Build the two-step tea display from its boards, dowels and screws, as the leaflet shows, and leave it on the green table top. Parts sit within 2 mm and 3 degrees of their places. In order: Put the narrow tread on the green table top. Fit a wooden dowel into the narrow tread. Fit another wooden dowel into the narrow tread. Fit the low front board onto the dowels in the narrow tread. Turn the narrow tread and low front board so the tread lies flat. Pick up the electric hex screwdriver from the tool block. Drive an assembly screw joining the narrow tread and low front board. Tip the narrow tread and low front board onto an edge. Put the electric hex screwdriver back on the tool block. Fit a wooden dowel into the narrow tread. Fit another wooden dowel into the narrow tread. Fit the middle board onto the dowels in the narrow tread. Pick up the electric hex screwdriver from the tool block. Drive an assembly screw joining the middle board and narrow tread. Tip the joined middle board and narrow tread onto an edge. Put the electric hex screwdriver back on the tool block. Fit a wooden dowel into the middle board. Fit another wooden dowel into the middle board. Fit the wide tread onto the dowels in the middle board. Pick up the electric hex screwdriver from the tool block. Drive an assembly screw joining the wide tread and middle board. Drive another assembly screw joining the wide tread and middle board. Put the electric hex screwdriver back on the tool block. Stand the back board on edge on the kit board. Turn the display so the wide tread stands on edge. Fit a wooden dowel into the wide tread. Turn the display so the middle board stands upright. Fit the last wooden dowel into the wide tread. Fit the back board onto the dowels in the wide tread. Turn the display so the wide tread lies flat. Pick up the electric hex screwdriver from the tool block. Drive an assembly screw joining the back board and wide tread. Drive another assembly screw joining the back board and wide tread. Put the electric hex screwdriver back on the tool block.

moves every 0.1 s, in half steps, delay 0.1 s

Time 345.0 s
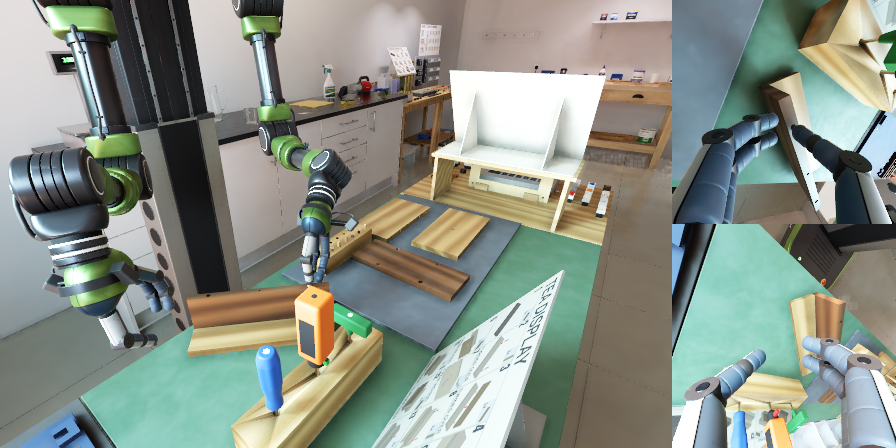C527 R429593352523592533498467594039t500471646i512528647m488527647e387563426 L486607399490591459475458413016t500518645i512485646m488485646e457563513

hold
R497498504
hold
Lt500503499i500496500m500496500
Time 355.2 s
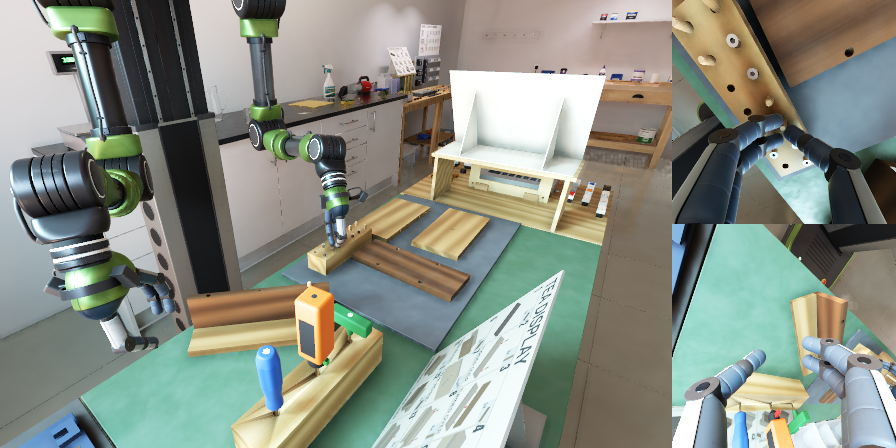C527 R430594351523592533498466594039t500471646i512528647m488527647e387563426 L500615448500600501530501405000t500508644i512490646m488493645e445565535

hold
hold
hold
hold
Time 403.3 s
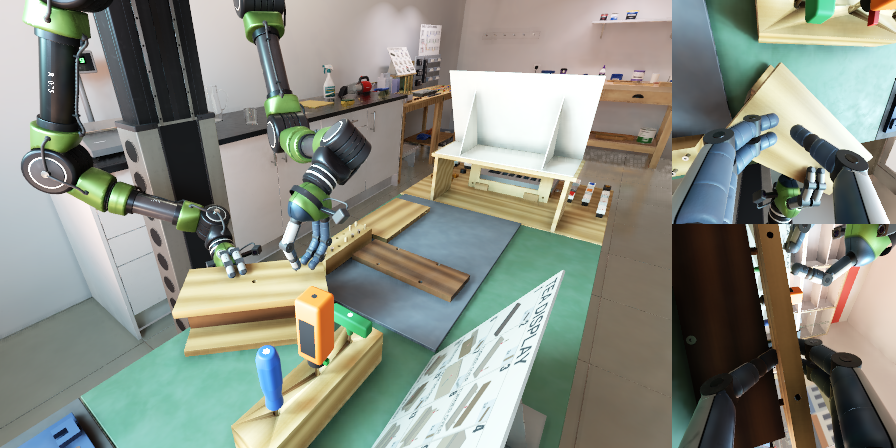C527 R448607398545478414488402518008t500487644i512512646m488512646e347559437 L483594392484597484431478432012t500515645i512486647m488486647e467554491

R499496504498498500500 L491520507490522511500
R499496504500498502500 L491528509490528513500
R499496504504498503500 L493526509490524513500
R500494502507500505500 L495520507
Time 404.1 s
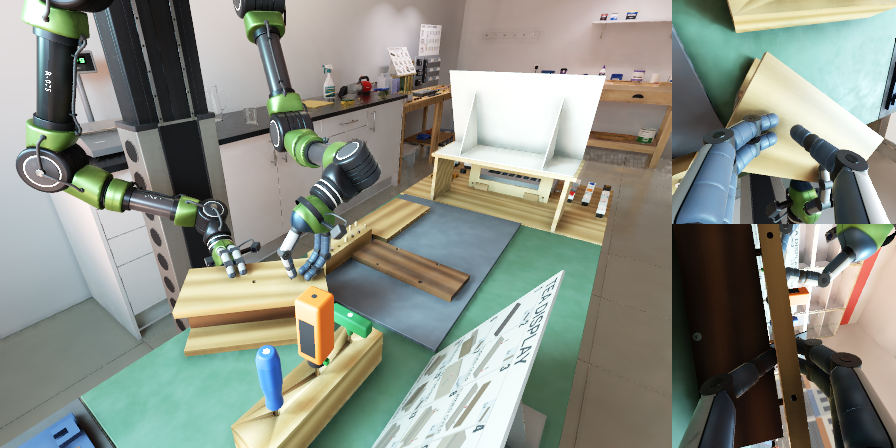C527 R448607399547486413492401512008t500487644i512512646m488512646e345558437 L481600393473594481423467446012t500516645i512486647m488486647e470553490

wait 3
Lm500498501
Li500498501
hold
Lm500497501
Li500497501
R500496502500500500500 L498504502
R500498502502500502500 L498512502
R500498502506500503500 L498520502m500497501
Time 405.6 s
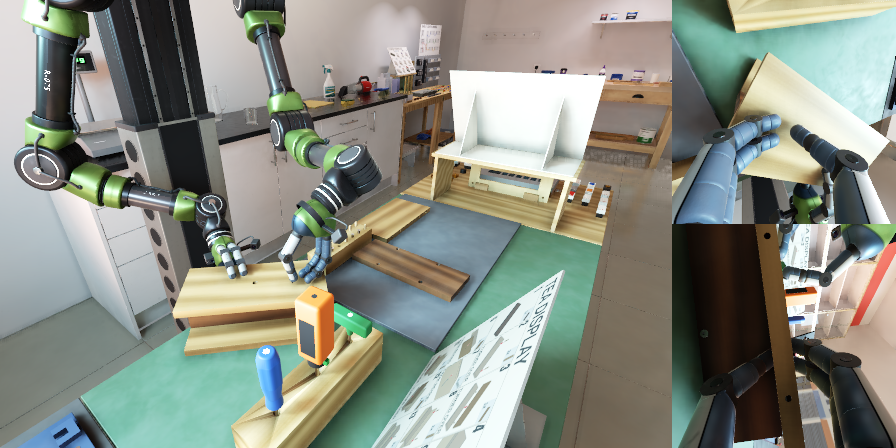C527 R448607399547494412497400505008t500486644i512511646m488511645e343557438 L481602393473595481422467446009t500516645i512489644m488489644e470553489

L494496501i500491505m500490505
Rt500535479 L490466500500502500500i500490505m500489505
L470438497498510500500i500490504m500489504
L446420494494518499500i500496501m500496501
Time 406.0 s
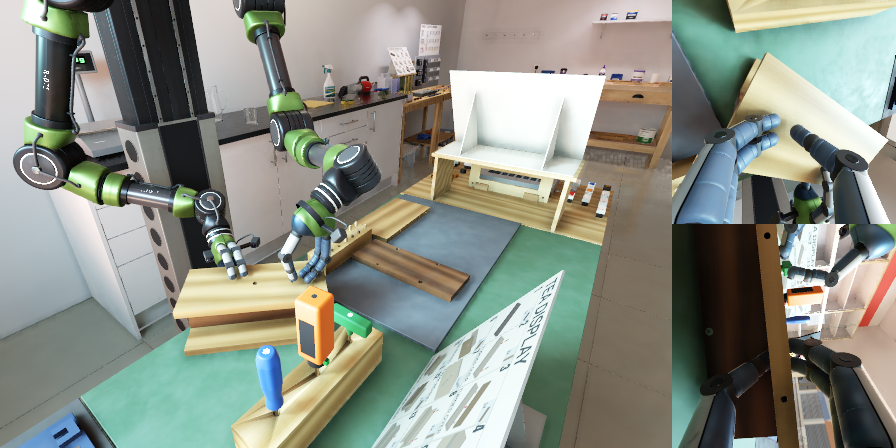C527 R448608399547499412500400501008t500486645i512511646m488511645e343557439 L481601393473595482422468447014t500516645i512485648m488484647e470553489

L416426491492530499500i500503499m500503499
L399442488490536498500i500505498m500505498
L387462485490542498500
L383480482488544498500m500503499
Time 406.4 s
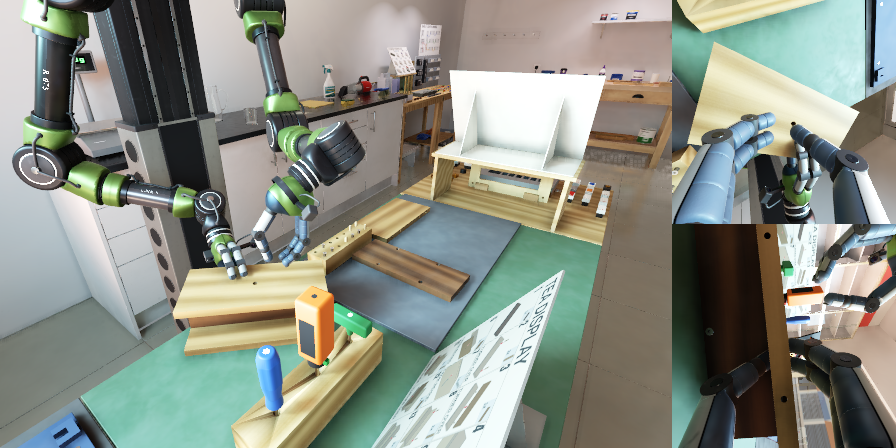C527 R448608399547499412500400501008t500486645i512511646m488511645e343557439 L468589391471594482414467461015t500516645i512483648m488483648e466553487

L381498484490544498500
L383512484488542498500
L385534486490542498500
L395550486490540498500
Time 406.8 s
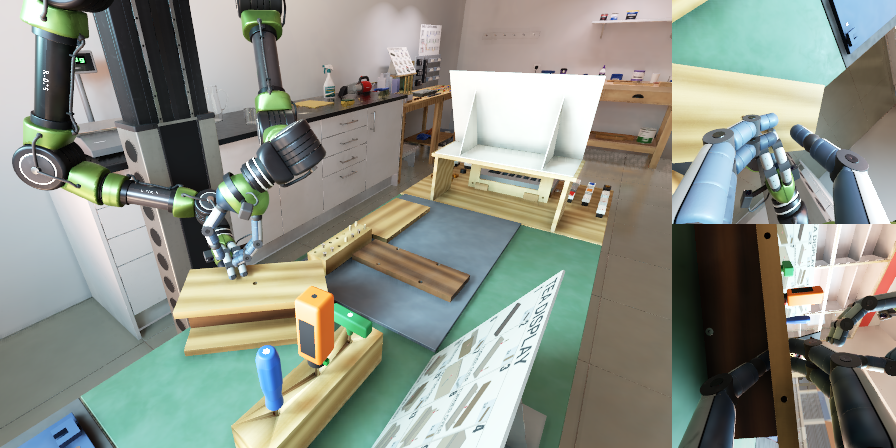C527 R448608399547499412500400501008t500486645i512511646m488511645e343557439 L447587388468594484407466488013t500516645i512485647m488485647e460551482

L423560490492528499500
L454562497494516499500
R500500502500500500500 L480552501
R500502502 L493538503
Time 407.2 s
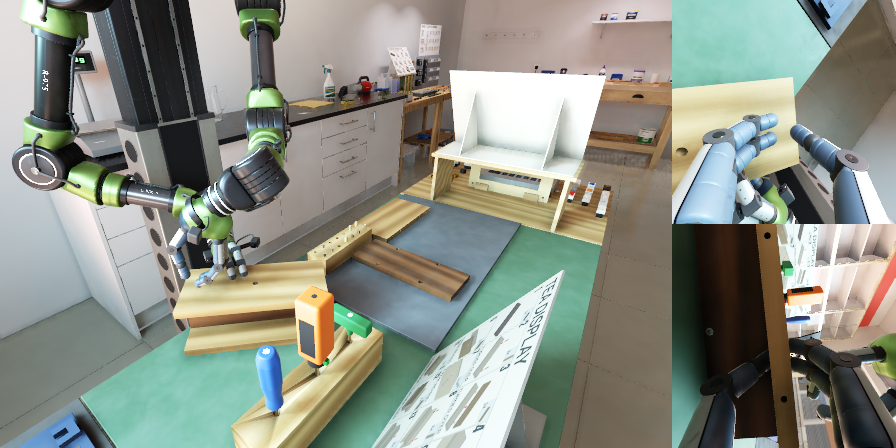C527 R448608399547499412500400501008t500486645i512511646m488511645e343557439 L432598386467593486406467508013t500516645i512485647m488486647e456549478

L500530502
R500502502 L499530504m500498501
L497526504
Rm500466476 Lm500493504
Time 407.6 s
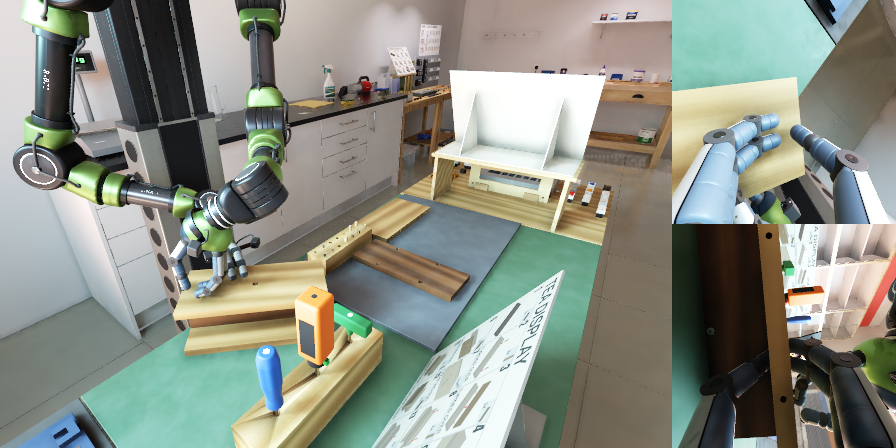C527 R448608399547500412500400500008t500486645i512511646m488511645e343557439 L431603385466593485406467509009t500516645i512487646m488491643e456548477

Li500496502m500490505
Li500494503m500487506
Li500493503m500485507
Li500492503m500483507
Li500491504m500482508
L497514506t500503500i500488504m500477508
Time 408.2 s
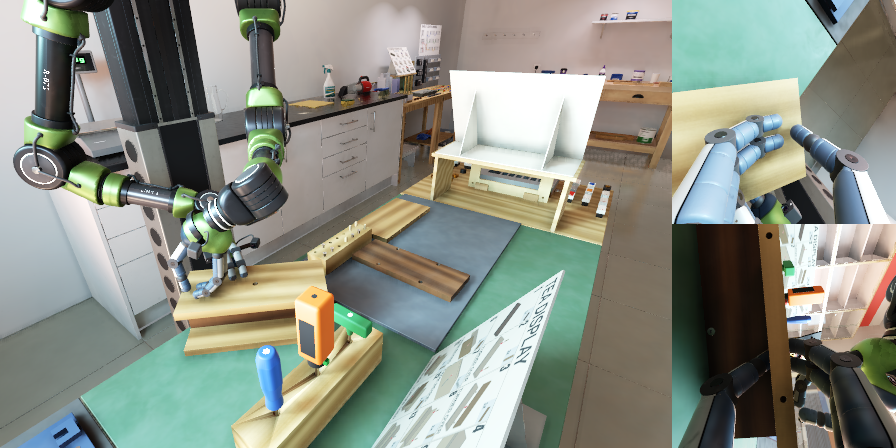C527 R448608399547499412500400500008t500486645i512511646m488511645e343557439 L431603385467593485406468509007t500516645i512489645m488493643e456548477

L497500506i500487504m500475508
L497484506t500504500i500484503m500472507
L501458504498498498500t500511500i500476502m500461505
L504440503495492495500t500518500i500472499m500453500
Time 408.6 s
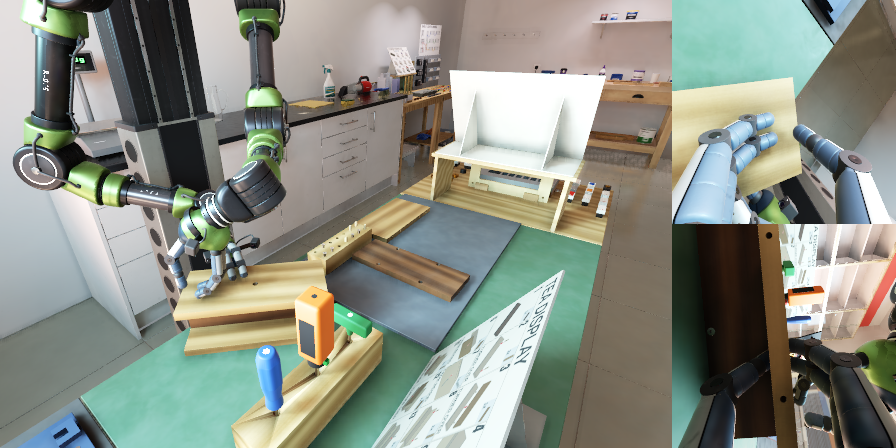C527 R448608399547499412500400500008t500486645i512511646m488511645e343557439 L430601385467593486406468509022t500519645i512478648m488482647e455548477

L508444501487484490500t500519500i500484498m500458494
L510460498482474485500i500495499m500495497
Rt500536478 L517478495479468481500m500514499
L522484489479466479500i500502500m500519501
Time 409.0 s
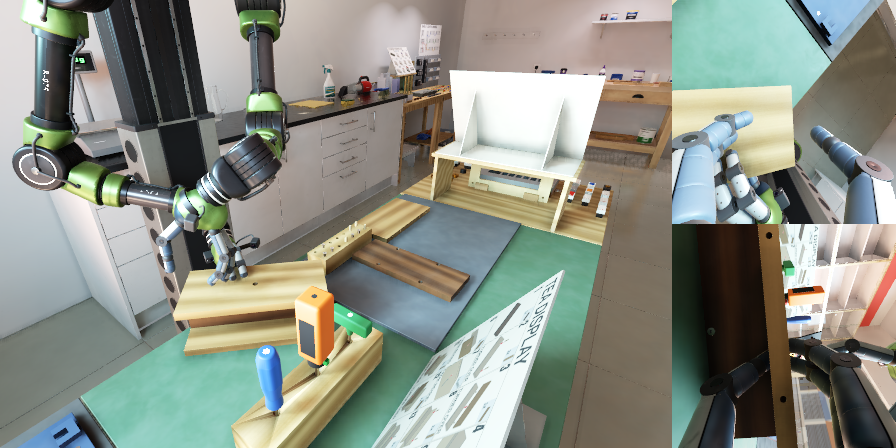C527 R448608399547500412500400500008t500486645i512511646m488511645e343557439 L433592384478594473403476498068t500539645i512459647m488449646e453553485

L526486486477466478500
L527488482477466478500i500501500m500505500
L531488481477466478500m500503500
L534488479477466478500
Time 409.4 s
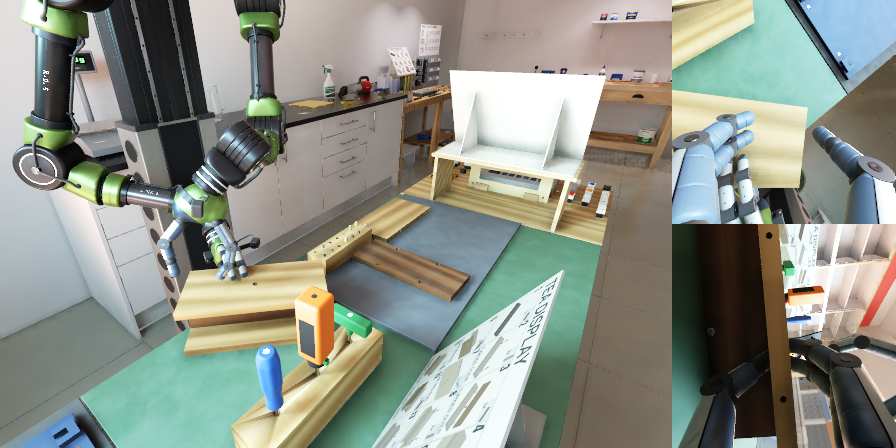C527 R448608399547500412500400500008t500486645i512511646m488511645e343557439 L438590381495591459403487482063t500540645i512460647m488460646e452556491

L538490477477468478500m500501500
L538492476477468478500
L543492472477466478500
L543494470477466476500
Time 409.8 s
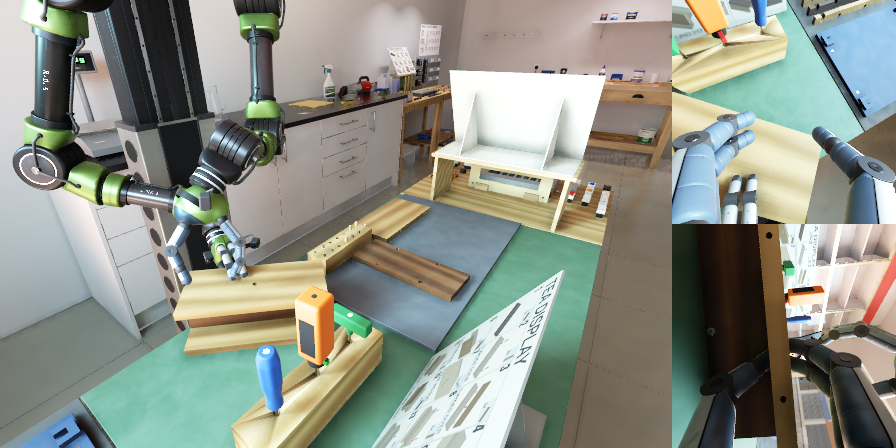C527 R448608399547500412500400500008t500486645i512511646m488511645e343557439 L445588376516584448407496463062t500540645i512461647m488461646e450558495

L545494469477466476500
L548494467477466478500
L550494465475466478500
L552496463475466478500
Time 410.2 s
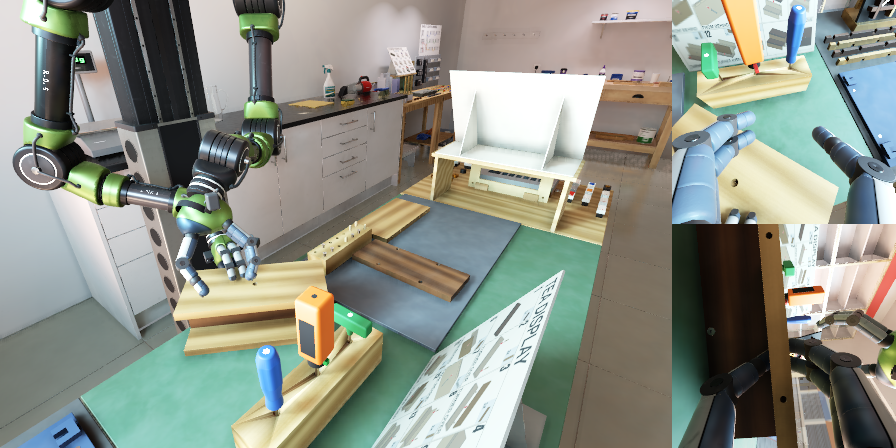C527 R448608399547500412500400500008t500486645i512511646m488511645e343557439 L454587369539573444417502444062t500540645i512461647m488461646e448559496

Rt500536477m500466477 L554498462477466476500
L556498462477466476500
L559498460477468478500
L559498458477468478500
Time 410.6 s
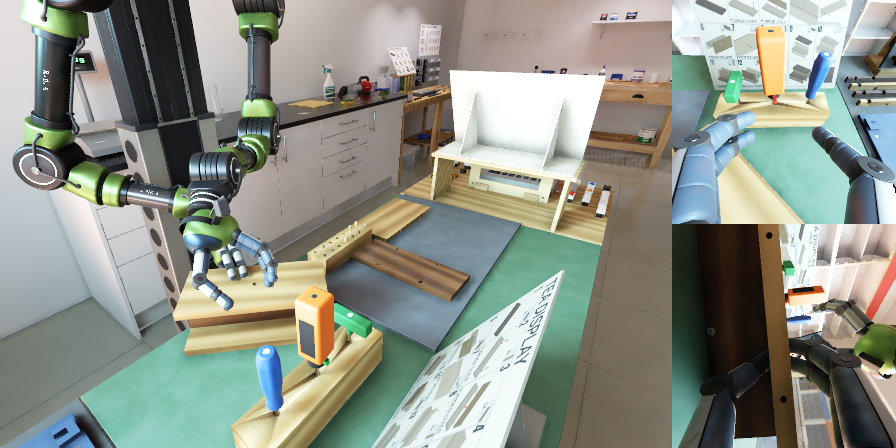C527 R448608399547500412500400500008t500486645i512511646m488511645e343557439 L465587362561558445431503428062t500540645i512461647m488461646e447557492

L559500458479468479500
L557500460479470479500
L541500470484478485500
hold
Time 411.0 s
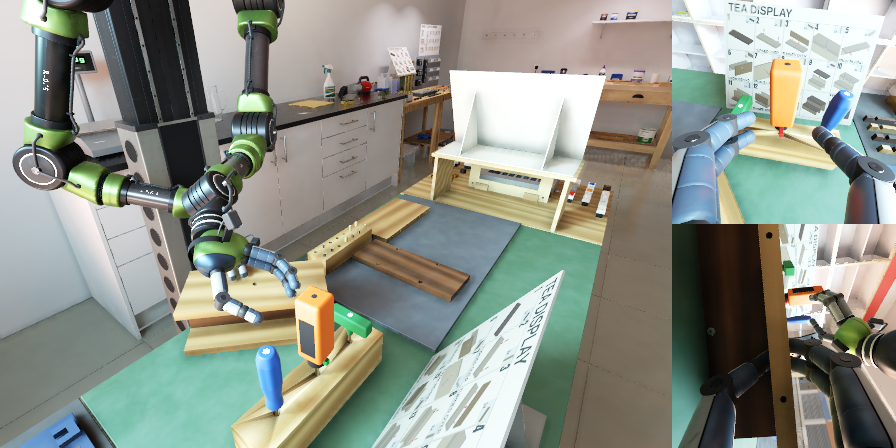C527 R448608399547500412500400500008t500486644i512511646m488511645e343557439 L476586354577542452447501415062t500540645i512461647m488461646e446552483

hold
hold
hold
hold
hold
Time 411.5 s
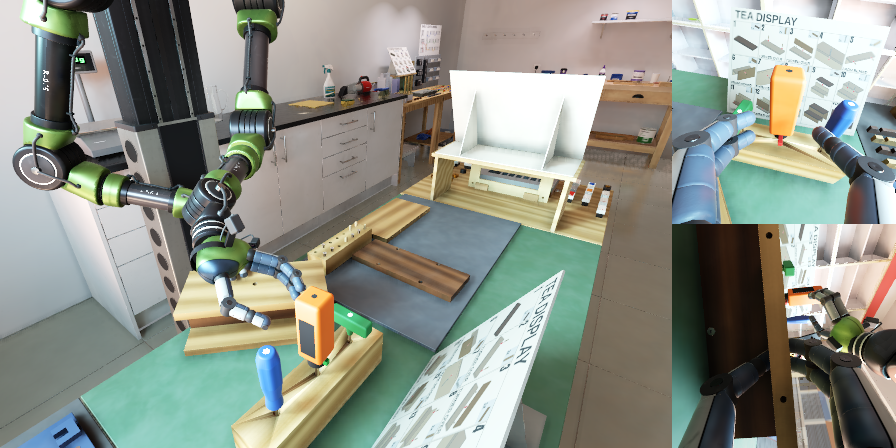C527 R448608399547500412500400500008t500486645i512511646m488511645e343557439 L477587353579539453449500414062t500540645i512461647m488461646e446550479

hold
hold
Rm500467478 L502498502
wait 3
L501496504
R500498502e496504501 Le500508502
Re492514501 L499496504e500518502
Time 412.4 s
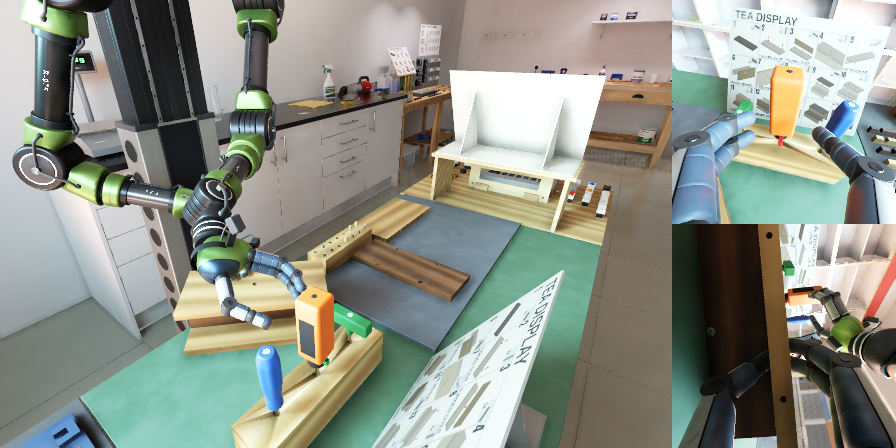C527 R448608399547500412500400500008t500486645i512511646m488511645e343557439 L478586353579540453449500414062t500540645i512461647m488461646e446550479

Re490524500 Le499530504
Re488530500 Le499538504
Re488532500 Le500540502
Re488530500 Le500538502
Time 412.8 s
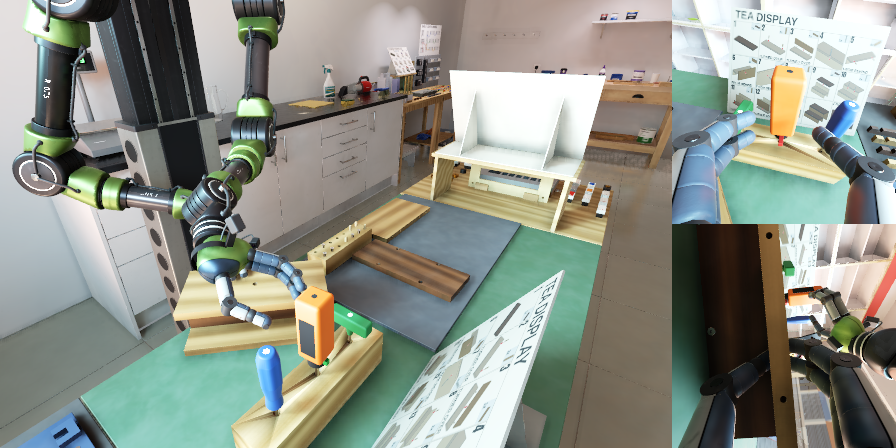C527 R448608399547500412500400500008t500486645i512511646m488511645e341560439 L478586353579540453449500414062t500540645i512461647m488461646e446555480

R500500502e492526501 L502498502e500530500
Re496516501 Le500518500
hold
Rt500537476i500465476m500467479
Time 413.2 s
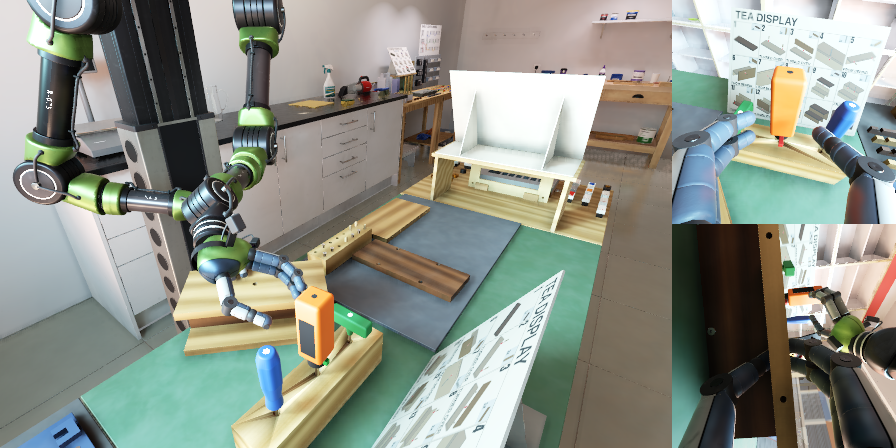C527 R448608399547500412500400500008t500486644i512511646m488511645e340565438 L478586353579540453449500414062t500540645i512461647m488461646e446561481

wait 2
L520512489500502500500
L538522477502504500500
L549526473
L542522476
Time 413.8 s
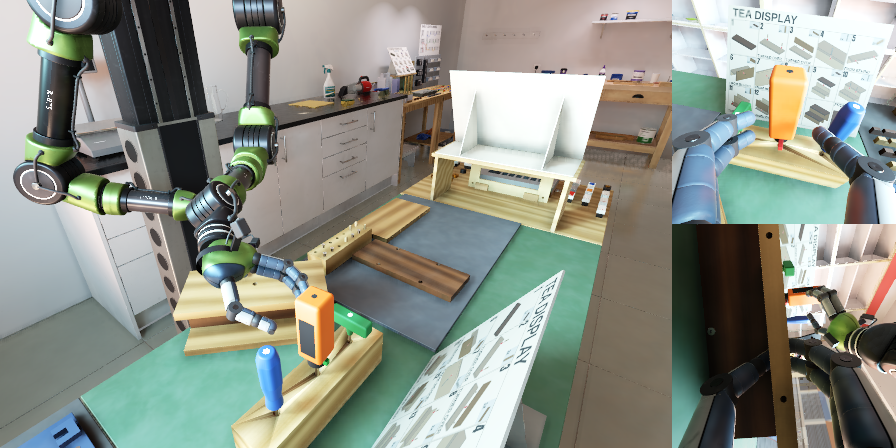C527 R448608399547500412500400500008t500486644i512511646m488511645e340565439 L481588351579540453448500414062t500540645i512461647m488461646e448559478

L538518479
L533516483
L524510490
hold
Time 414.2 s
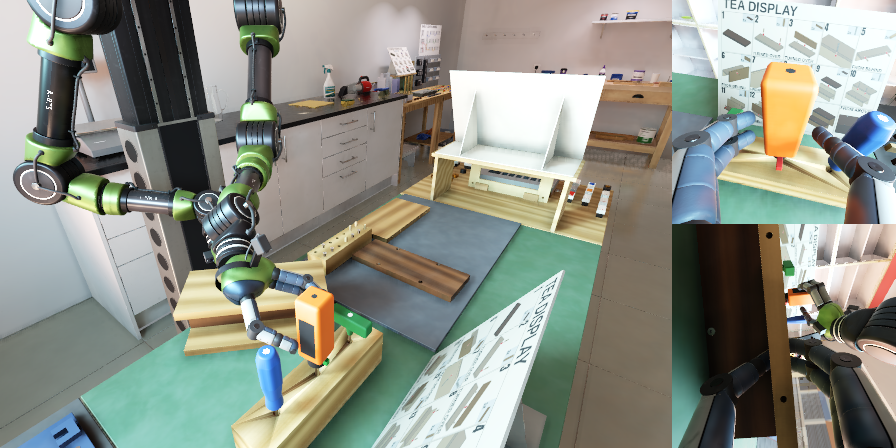C527 R448608399547500412500400500008t500486644i512511646m488511645e340565438 L489593346578540452448501415062t500540645i512461647m488461646e451555472

hold
Lt500496500i500504500m500504500
Lt500488500i500512500m500512500
Lt500488500i500512500m500512500
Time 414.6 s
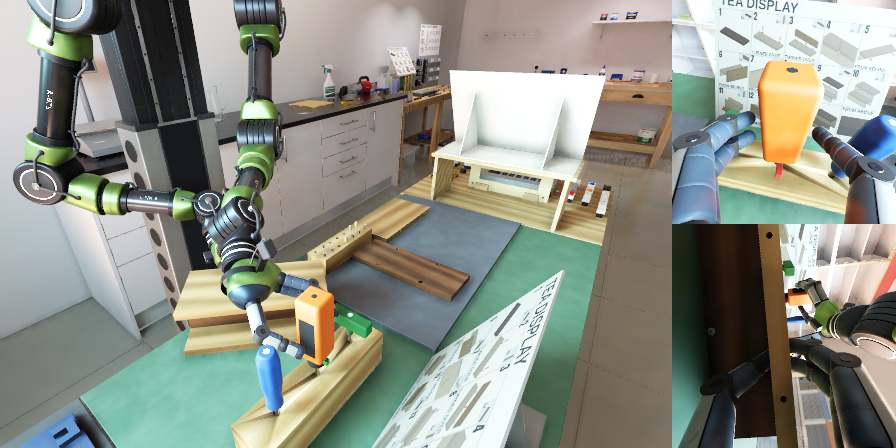C527 R448608399547499412500400500008t500486644i512511646m488511645e340565438 L490593346578540452448501415058t500538645i512463647m488463647e451555472

Lt500488500i500512500m500512500
Lt500495499i500504499m500503499
Lt500481494i500515496m500514496
Lt500466483i500527489m500527490
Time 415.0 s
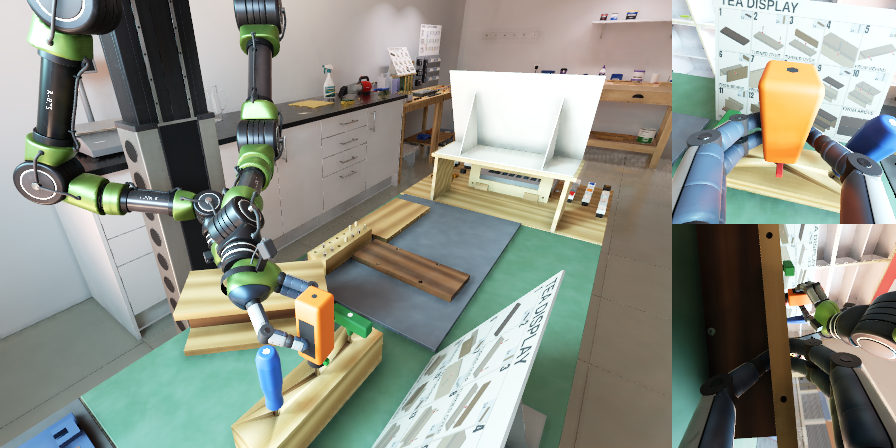C527 R448608399547500412500400500008t500486644i512511646m488511645e340565438 L490593346578540452448501415039t500528646i512472647m488472647e451555472

Lt500458475i500536484m500535485
Lt500460477
Lt500460477i500537483m500537484
Lt500461478
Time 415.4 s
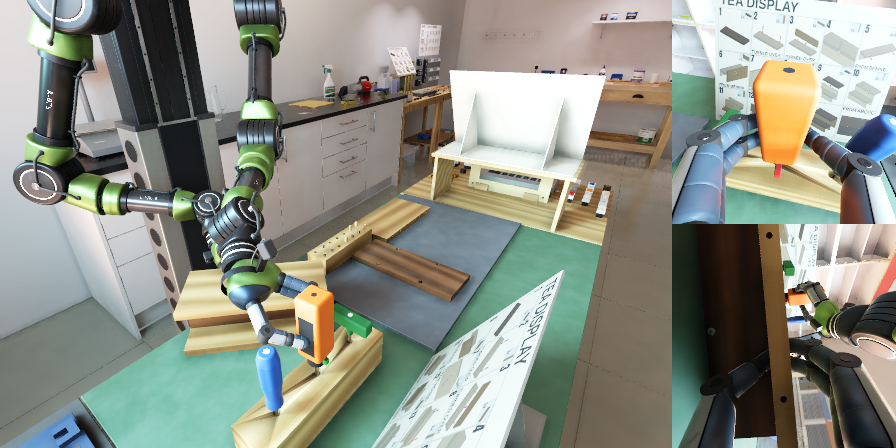C527 R448608399547500412500400500008t500486644i512511646m488511645e340565438 L490593346578540452448501415035t500524644i512473646m488472646e451555472

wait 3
R500502502500500500500t500521490i500480490m500482492 L500466502
Rt500499500i500499500m500499500 L500432502
Rt500498500i500501500m500501500 L500406500
R500500502t500497500i500502500m500502500 L502402502
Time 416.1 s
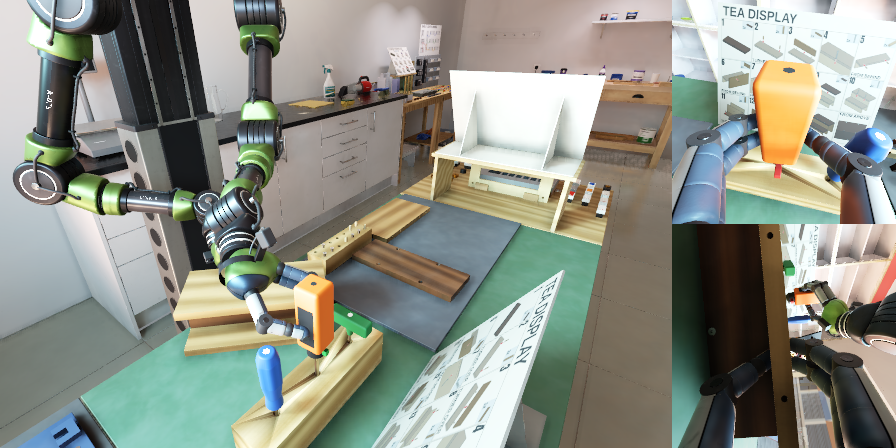C527 R448608399547500412500400500011t500485645i512513646m488513646e340565438 L490586345578540452448501415035t500524644i512473646m488472646e451555473

Rt500497500i500502499m500502499 L509400505500502500500
R504500503t500495500i500506499m500504499 L519396511500506500500
R523500508500496500500i500507500m500506500 L531390521498510500500
R546498515500490500500m500506501 L542386533498514500500
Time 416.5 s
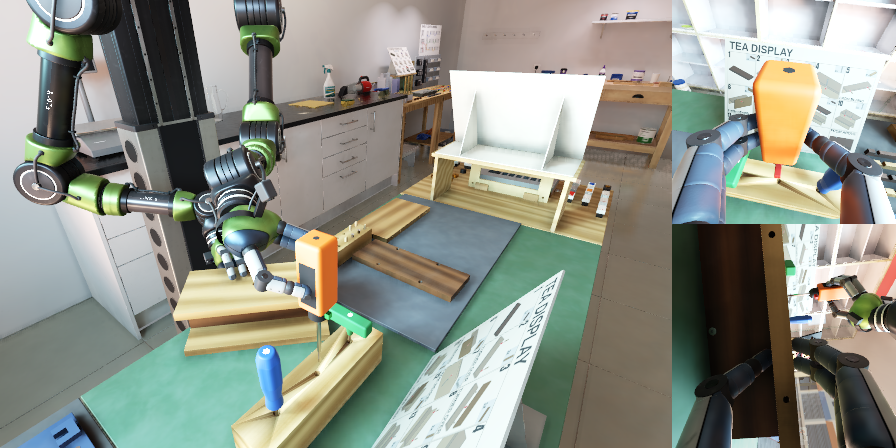C527 R449609399548500412500400500021t500480645i512519646m488518645e341566439 L493566347576540450445501417035t500524644i512473646m488472646e453557475

R562498520500488500500t500498501i500502501m500503502 L548384542498516498500
R566500520500486502500m500501501 L551386550500520498500
R568500521500486500500 L547394564500522498500
R566500520500486500500 L545404578500524500500
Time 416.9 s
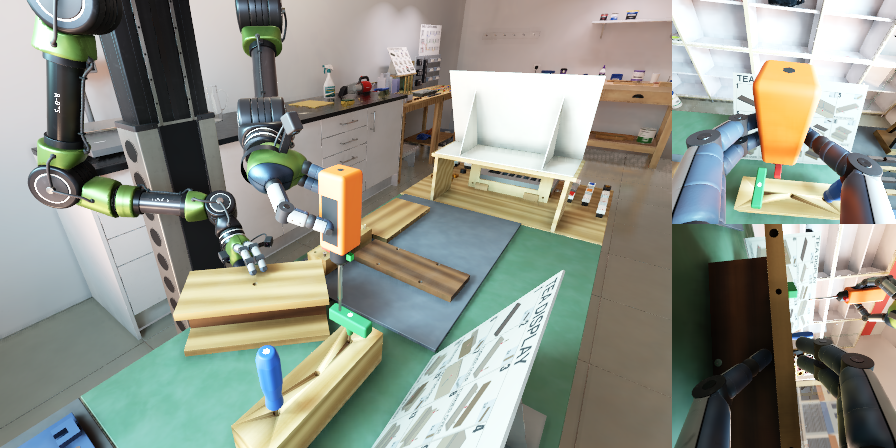C527 R459609401554500416500400500026t500478646i512521647m488521647e346568439 L500548353571540442437501423035t500524644i512473646m488472646e457558478

R566500520500486500500 L536420597498528500500
R566500520500486500500 L529436612498530500500
R566498520500486500500 L519458624500530500500
R566500520502486500500 L514476630500530500500
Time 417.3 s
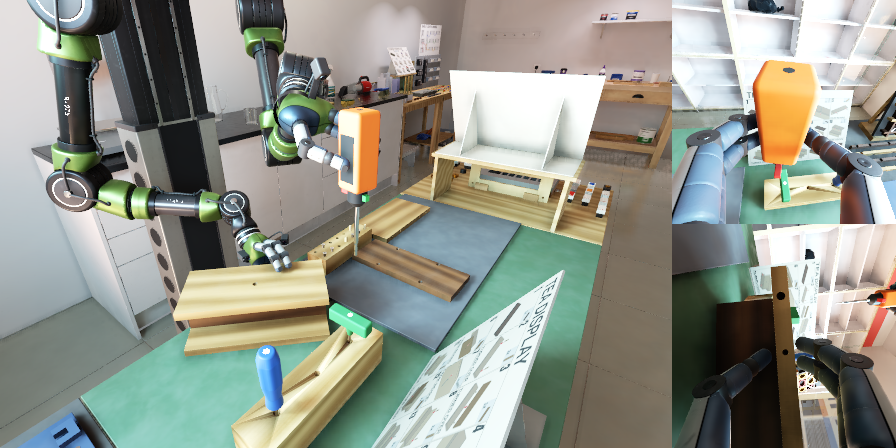C527 R472609405561500421500400500026t500478646i512521647m488521647e353571440 L506535370560539430424500435035t500524644i512473646m488472646e463562486

R566500518502486502500 L506494632500530500500
R562500518500488500500t500505500i500496500m500496500 L500508632500530500500
R543498513500492500500i500495500m500495500 L494522629500528500500
Rt500506500i500495500m500495500 L489534626500526500500
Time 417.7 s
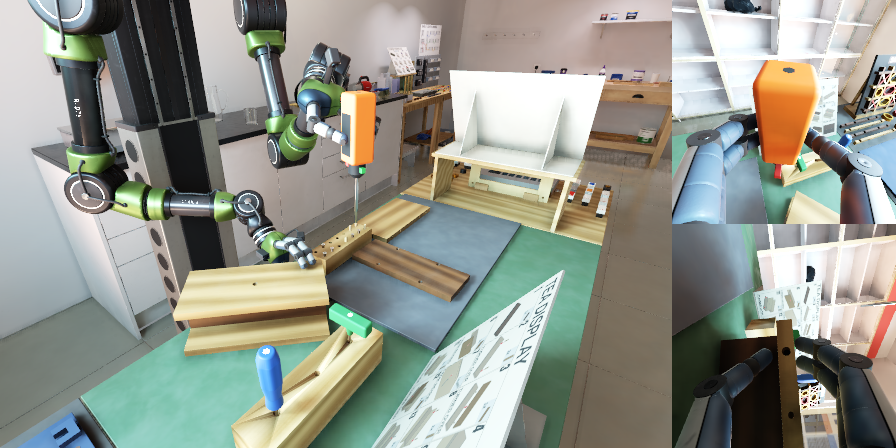C527 R484609408567500426500400500022t500480646i512519647m488519647e361573442 L507534393545539420413500451035t500524644i512473646m488472646e465568500

R504498503t500506500i500499500m500495500 L483546621500524500500
Rt500505500m500501500 L478556616502522500500
Rt500506500m500501500 L473566609502520500500
Rt500506500 L472574605502518500500
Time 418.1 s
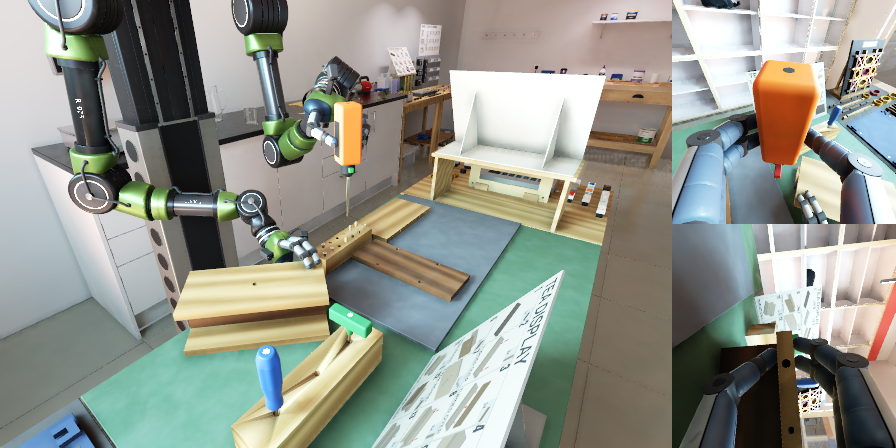C527 R485609408568500426500400500014t500487646i512518647m488518647e363573442 L503542415532538413406501465035t500524644i512473646m488472646e459573518

Rt500501499i500498499m500498499 L469580598500516502500
Rt500516491i500485494m500484494 L467584596500514502500
Rt500530480i500472487m500472487 L464588592502512502500
Rt500539470i500465481m500465481 L462592589502512500500
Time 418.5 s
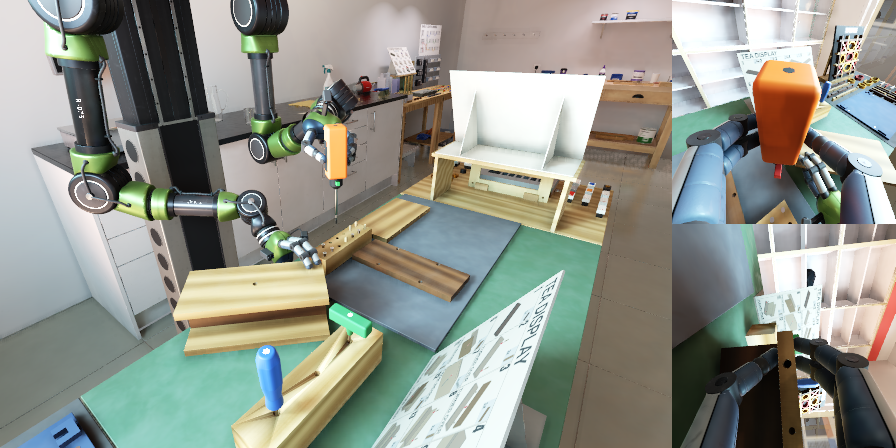C527 R485609408568501426500400500009t500490644i512516646m488516646e363573442 L497558435522538410403500476035t500524644i512473646m488472646e441574536

L461594585502512500500
Rt500537471 L462590579502512502500
L471562554
L486532528t500461479i500538483m500538483
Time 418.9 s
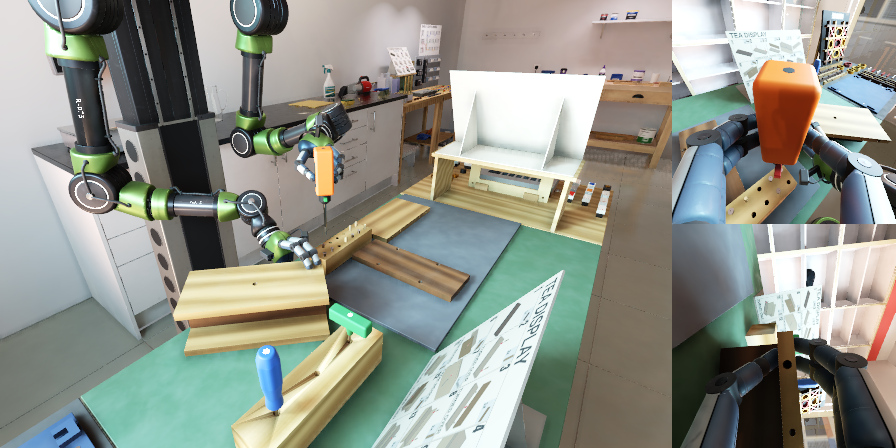C527 R485609408568500426500400500008t500491644i512516646m488516646e363573442 L491571447516538409401500483035t500524644i512473646m488472646e428572542

hold
hold
hold
hold
L498500502
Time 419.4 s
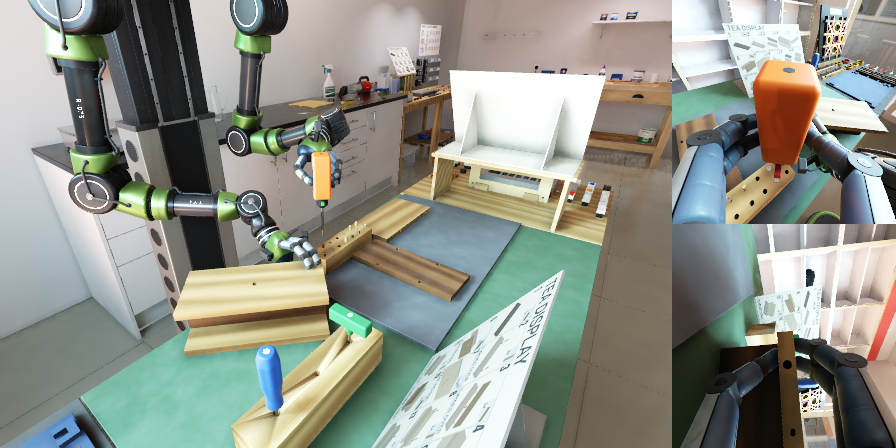C527 R485609408568500426500400500008t500491644i512516646m488516646e363573442 L490574449515539409401500483035t500524644i512473646m488472646e425571543

hold
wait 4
R496500499 L496500499
hold
hold
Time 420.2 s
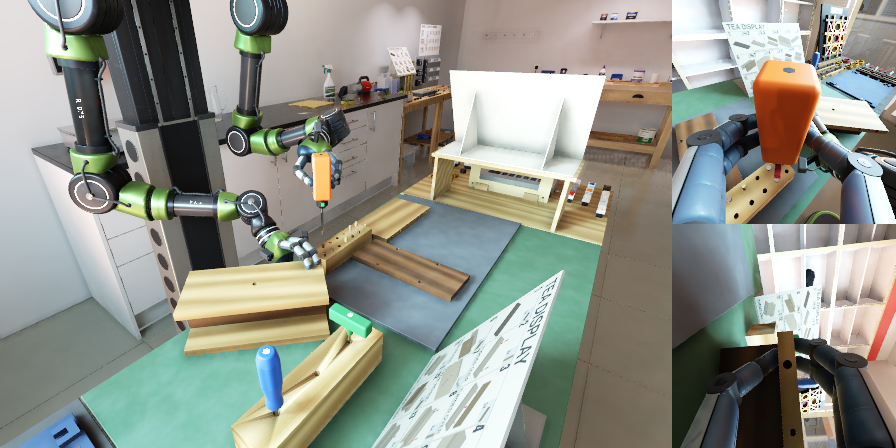C527 R485609408568500426500400500008t500491644i512516646m488516646e363573442 L490574449515539409401500483035t500524644i512473646m488472646e425571543

hold
L496512501501500496500
L496524499
L496526499503500496500
Rt500536473m500466481 L496518501
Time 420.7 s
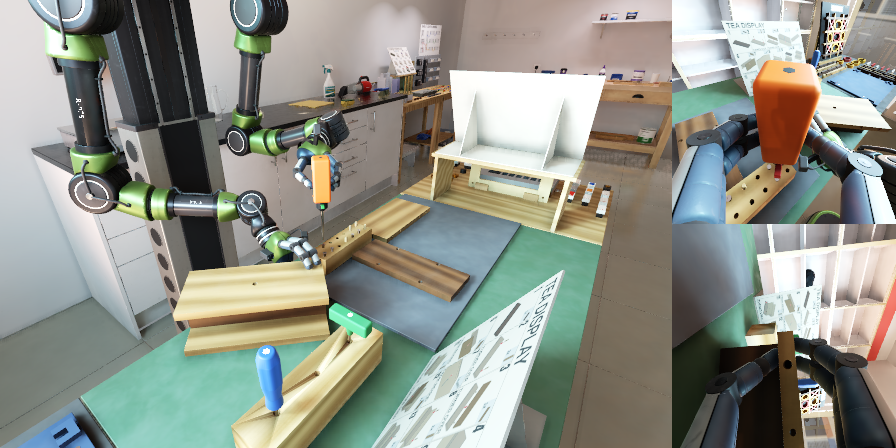C527 R485609408568500426500400500008t500491644i512516646m488516646e363573442 L490576449516539409401501483035t500524644i512473646m488472646e424571544

L498510502
L497508504
L498508502t500462480i500538482
L498508502
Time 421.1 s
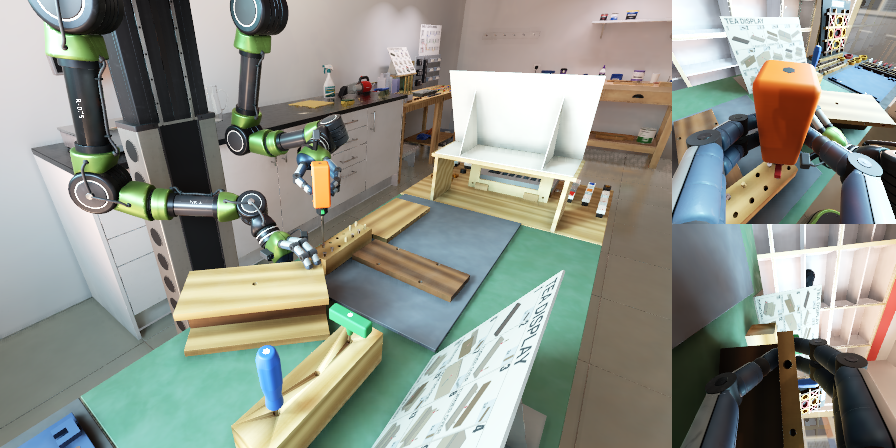C527 R485609408568500426500400500008t500491644i512516646m488516646e363573442 L490579449516539410401502483035t500524644i512473646m488473646e424570544

L498506502
hold
hold
hold
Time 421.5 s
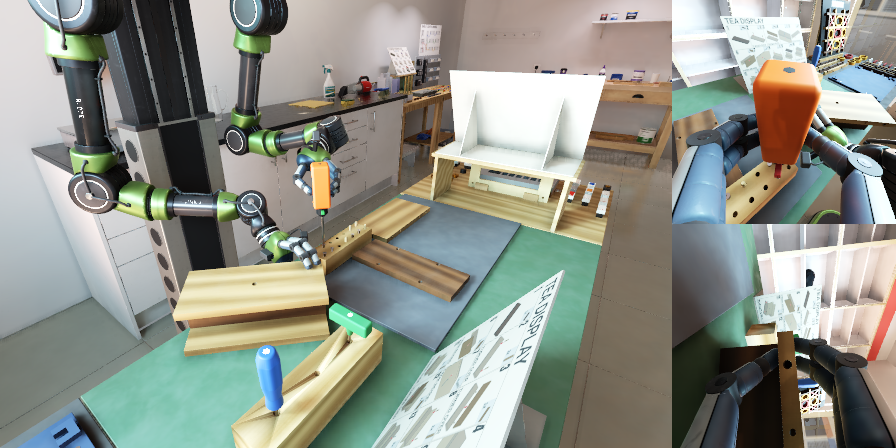C527 R485609408568500426500400500008t500491644i512516646m488516646e363573442 L490580449516539409401502483035t500524644i512473646m488473646e424570544

hold
hold
hold
hold
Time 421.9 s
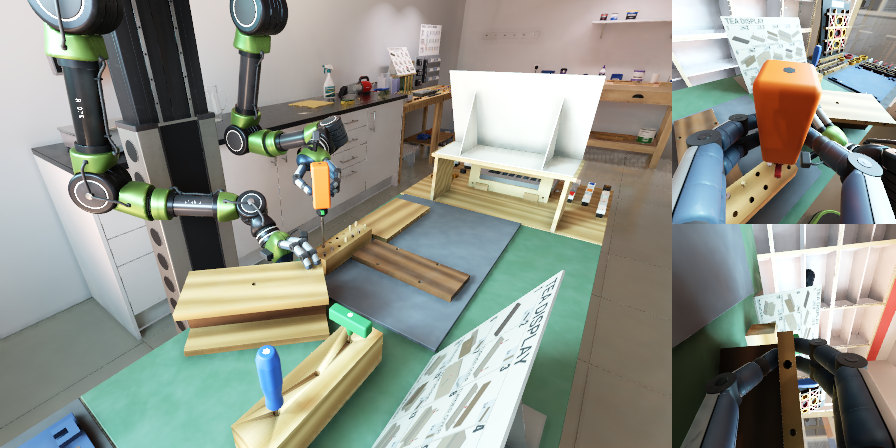C527 R485609408568500426500400500008t500491644i512516646m488516646e363573442 L490580449516539409401502483035t500525644i512473646m488473646e424570544

hold
hold
hold
hold
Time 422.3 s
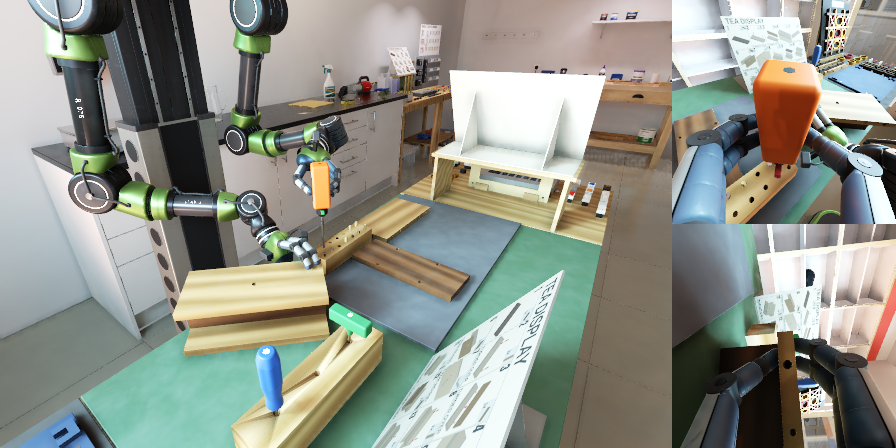C527 R485609408568500426500400500008t500491644i512516646m488516646e363573442 L490580449516539409401502483035t500525644i512473646m488473646e423570544

hold
hold
hold
L498504500
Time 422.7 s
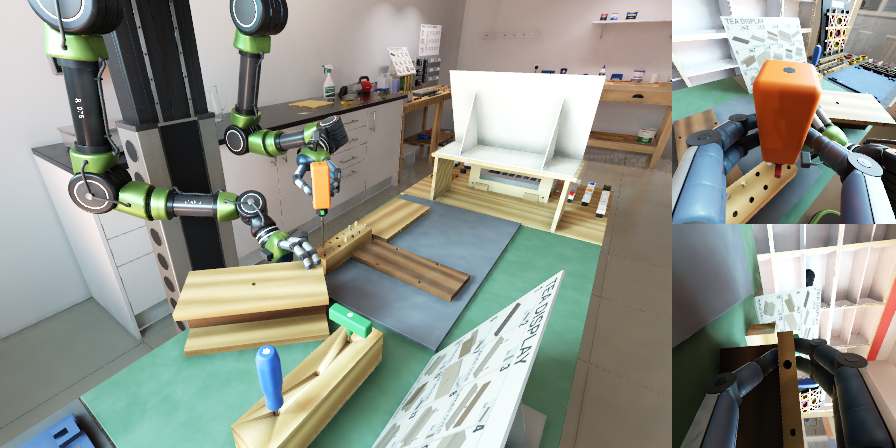C527 R485609408568500426500400500008t500491644i512516646m488516646e363573442 L490580449516539409401502483035t500524644i512473646m488473646e423570544

L498498500
L498486498
L498468498
L498450498
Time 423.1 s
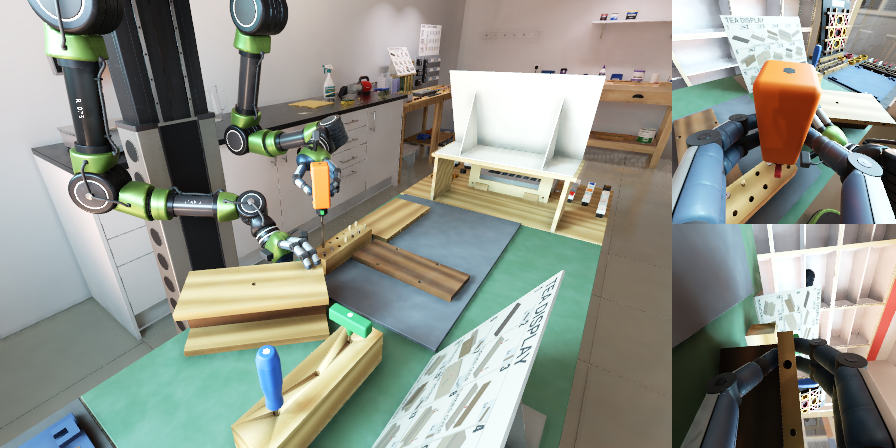C527 R485609408568500426500400500008t500491644i512516646m488516646e363573442 L489579449516540410401502483035t500525644i512473646m488473646e424570544

L498442500
L498440498
L505434483
L514428462
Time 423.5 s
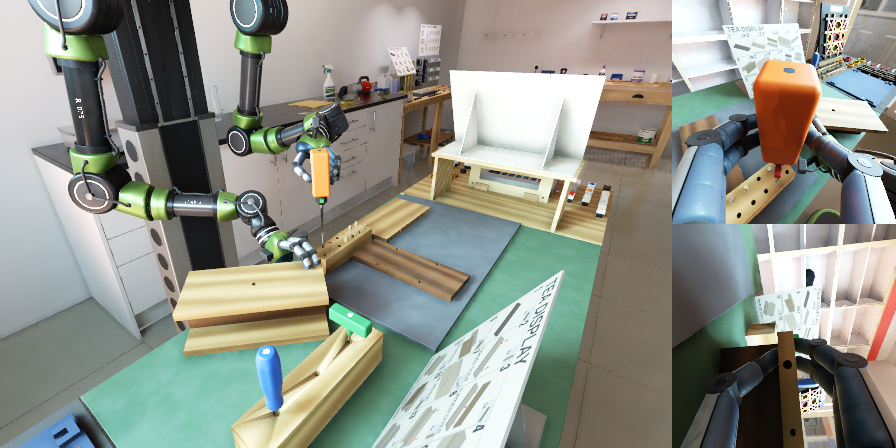C527 R485609408568500426500400500008t500491644i512516646m488516646e363573442 L490570449516540410401502483035t500525644i512473646m488473646e426571543

L522422439
L526418423498502500500
L524418413
L518420408
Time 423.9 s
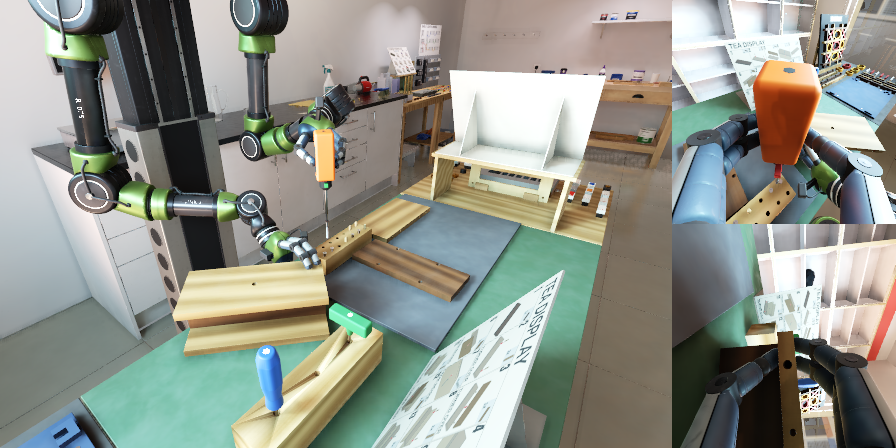C527 R485609408568500426500400500008t500491644i512516646m488516646e363573442 L494555437516540410401502484035t500525644i512473646m488473646e444575533

L507424404
L495428400
L479438398
L465450396498502500500
